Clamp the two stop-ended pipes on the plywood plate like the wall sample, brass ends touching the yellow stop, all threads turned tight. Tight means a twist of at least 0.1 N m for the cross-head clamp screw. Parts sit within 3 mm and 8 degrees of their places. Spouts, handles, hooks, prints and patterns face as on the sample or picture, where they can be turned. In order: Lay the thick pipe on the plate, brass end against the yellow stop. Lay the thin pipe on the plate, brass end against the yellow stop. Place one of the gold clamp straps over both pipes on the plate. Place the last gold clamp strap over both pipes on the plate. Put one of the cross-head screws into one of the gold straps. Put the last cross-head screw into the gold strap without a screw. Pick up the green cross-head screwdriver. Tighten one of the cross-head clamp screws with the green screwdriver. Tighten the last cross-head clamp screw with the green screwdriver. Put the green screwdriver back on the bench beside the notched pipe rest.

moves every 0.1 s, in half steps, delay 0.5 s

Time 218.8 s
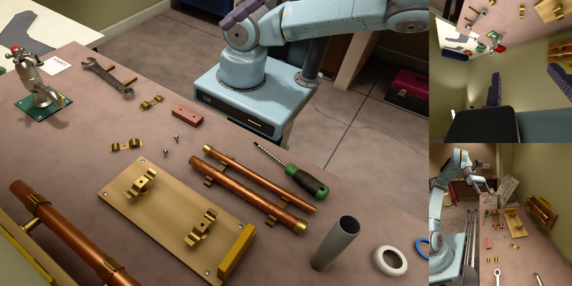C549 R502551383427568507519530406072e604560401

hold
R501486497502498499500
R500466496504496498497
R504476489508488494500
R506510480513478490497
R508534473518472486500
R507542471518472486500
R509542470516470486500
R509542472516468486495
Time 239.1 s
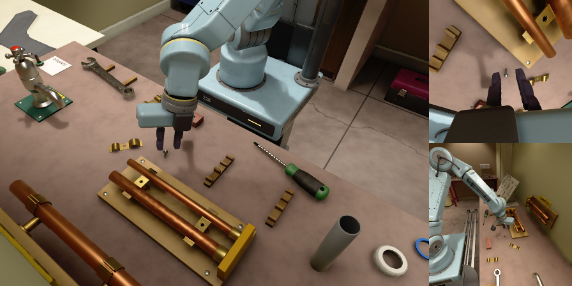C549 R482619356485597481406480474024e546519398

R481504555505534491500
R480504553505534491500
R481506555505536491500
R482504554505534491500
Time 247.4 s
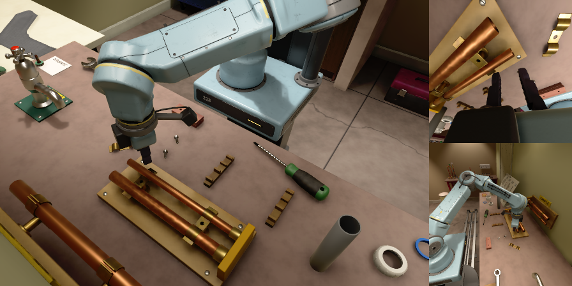C549 R468616346500600501454499589029e544546371

R494528507
hold
R500500500
hold
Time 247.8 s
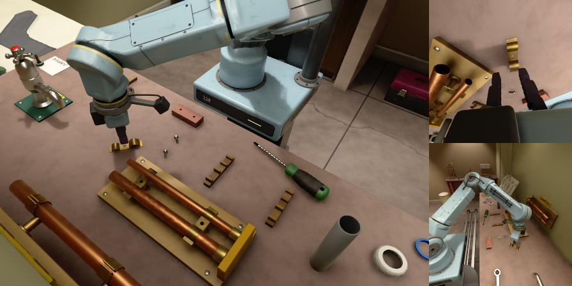C549 R454621361500600501472499596029e534546369

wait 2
R500516500
R500530500500500500495
R499530503
R498522505
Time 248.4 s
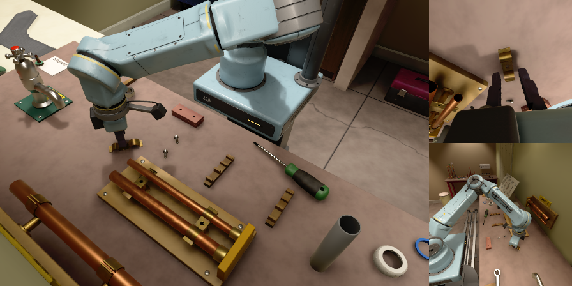C549 R453626363500600501473499596029e531550367

R499512503
hold
hold
R500502500500500500487
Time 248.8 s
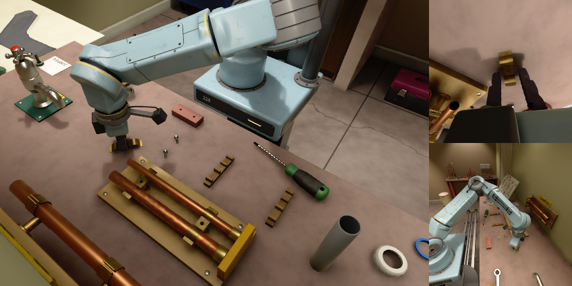C549 R453630363500600501473499596027e531551366

hold
hold
hold
hold
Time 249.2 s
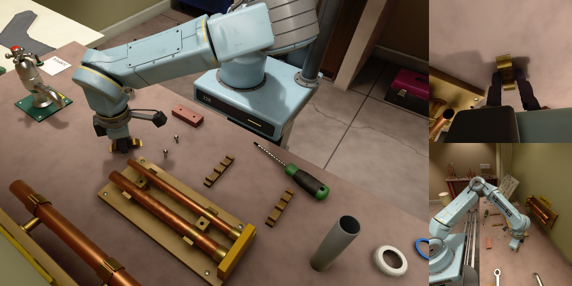C549 R453632363500600501473499596024e530553365

hold
R502478499
R501452497500504500500
R504436494500516500500
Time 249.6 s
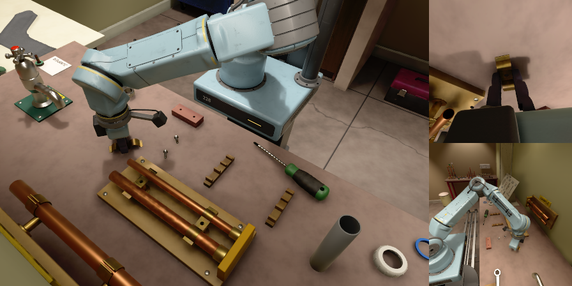C549 R453632363500600501473499596019e530553365

R504436489500526500500e517486508
R507458486500532500500
R507486486500536500500
R507498486499538498500
R509498485499536498500
